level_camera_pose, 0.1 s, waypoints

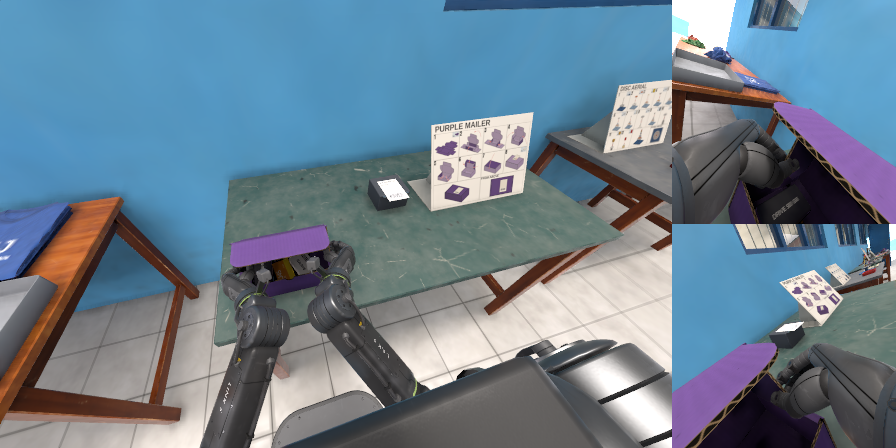R -18 476 355, -50 44 75, 83 0 55, 0, tips 13 32 104, 19 44 104, 3 43 104, -10 41 101, -23 42 91. L -218 477 300, 3 43 90, 100 1 -3, 0, tips 21 -38 102, 13 -48 107, 3 -44 105, -10 -35 101, -22 -38 91. Base. Camera 1374, 0 74 68, 100 0 0
R496619339450544575583500555000t500500500i500500500m500500500r500500500l500500500 L446619325503543590600501497000t500500500i500500500m500500500r500500500l500500500 B500500500

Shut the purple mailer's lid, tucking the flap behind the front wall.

R495620339450544574583500556000t500515494i498490495m500496497 L446620325504544590600500496000t500474484i503517494m501514492r500499500 B500501500
